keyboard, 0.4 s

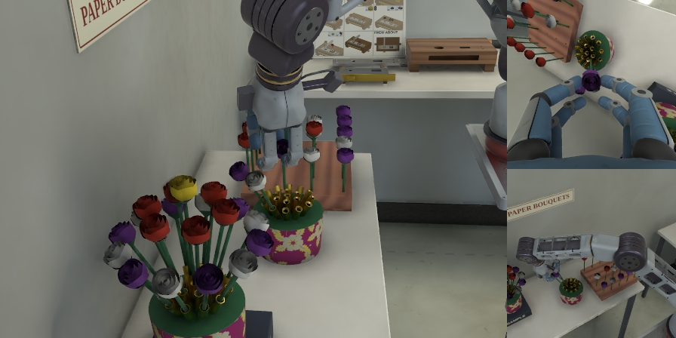R 8 372 767, -8 90 43, 26 43 -86, 23, tips 18 -19 146, 18 20 147, -18 18 146, -18 -17 145. Camera 575, -2 47 88, 100 5 0

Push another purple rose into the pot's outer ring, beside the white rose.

> d1 f21 s18 i2 q1 x17 thumb 0 -2 0 index 0 3 1 middle 0 3 1 ring 0 -3 1
